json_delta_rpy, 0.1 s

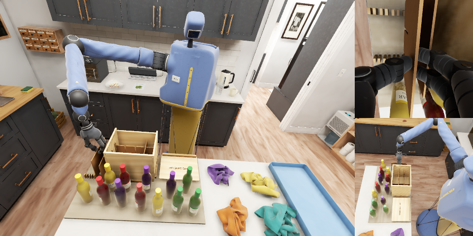R 743 -326 215, -4 15 -99, -33 93 16, 0, tips 0 -13 176, 15 9 177, -15 9 177. Base. Camera 1250 305 1016, -77 -22 -59, -34 94 9

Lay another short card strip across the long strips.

{"arm": {"position": {"x": -0.1, "y": 0.0, "z": 16.2}, "rotation": {"roll": -0.7, "pitch": -0.2, "yaw": 0.0}}}
